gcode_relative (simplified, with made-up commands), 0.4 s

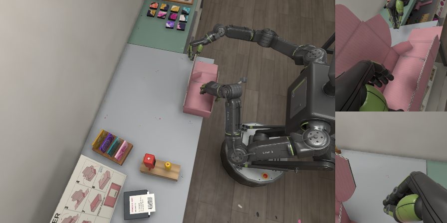R 654 -223 934, 11 64 -76, 98 6 19, 0, tips 14 40 125, 22 49 125, 4 50 125, -12 51 121, -28 53 109. L 493 25 978, 0 0 -100, -80 60 0, 61, tips 15 -9 125, 21 -85 126, 4 -85 125, -13 -85 122, -28 -87 109. Base. Camera 550 654 2025, 12 -41 -90, -96 -27 -1

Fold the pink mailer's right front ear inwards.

T1 G91 G1 X0.5 Y1.8 Z0.1
T2 G91 G1 X0.2 Y2.1 Z-0.2 A-0.1 B0.0 C0.0 S61.5
M100 (base) -0.7 95.7 -8.9
